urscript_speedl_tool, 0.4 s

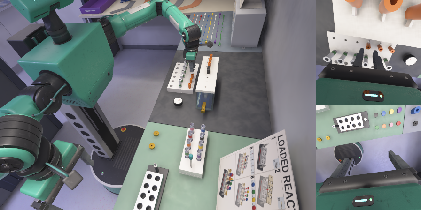R -268 427 149, 0 100 0, -28 0 -96, 110. L 101 644 841, 0 100 0, -29 0 -96, 26. Base. Camera 748, -11 74 67, 99 15 0

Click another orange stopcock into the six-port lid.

speedl(in_tool([0.000, 0.000, 0.000, 0.00, 0.00, 0.00]), a=5) # right
rq_move(0) # right
speedl(in_tool([0.000, 0.001, 0.017, 0.00, 0.00, 0.00]), a=5) # left
rq_move(195) # left
set_base([0.000, 0.000, 0.000])
